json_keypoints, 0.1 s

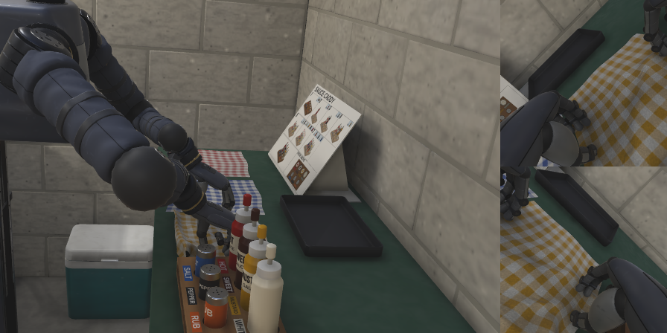R 426 -132 17, 7 2 -100, 98 20 7, 27, tips 14 24 125, 23 66 126, 6 66 125, -10 40 66, -22 40 59. L 430 65 17, 7 -2 -100, -98 19 -7, 28, tips 14 -23 125, 21 -66 126, 4 -67 125, -12 -67 121, -28 -68 110. Base. Camera 300 -1231 605, 15 93 -33, 99 -13 9
{"right": {"points": [417.8, -134.2, 137.2, 403.0, -136.9, 15.8, 449.1, -127.7, 19.1], "thumb": [13.9, 23.8, 125.1], "index": [23.4, 65.9, 125.8], "middle": [6.3, 66.1, 125.2], "ring": [-9.6, 40.3, 65.8], "little": [-21.6, 39.5, 59.5]}, "left": {"points": [422.5, 67.3, 136.8, 406.8, 69.4, 15.4, 454.0, 60.5, 18.7], "thumb": [13.5, -23.1, 125.1], "index": [21.3, -65.9, 125.6], "middle": [4.2, -66.6, 125.5], "ring": [-12.4, -67.2, 121.5], "little": [-27.6, -68.4, 109.6]}, "base": [0.0, 0.0, 0.000]}

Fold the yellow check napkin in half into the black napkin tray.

{"right": {"points": [415.8, -135.6, 140.1, 390.0, -141.1, 18.4, 455.1, -128.0, 22.2], "thumb": [11.5, 5.5, 125.8], "index": [23.8, 66.6, 125.7], "middle": [6.3, 66.7, 124.8], "ring": [-9.7, 41.0, 65.7], "little": [-21.4, 39.5, 59.5]}, "left": {"points": [420.6, 68.5, 139.8, 396.1, 72.4, 18.2, 457.9, 60.6, 21.7], "thumb": [9.5, -8.1, 125.0], "index": [21.3, -66.1, 125.6], "middle": [4.2, -66.7, 125.5], "ring": [-12.4, -67.3, 121.4], "little": [-27.5, -68.3, 109.6]}}
